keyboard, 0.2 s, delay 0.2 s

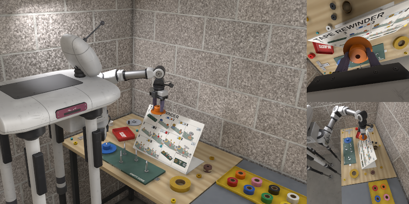R 53 694 1682, 1 100 1, 67 0 -74, 49. Base. Camera 996, 1 36 93, 100 -3 0

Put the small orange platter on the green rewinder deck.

> f27 s37 x10
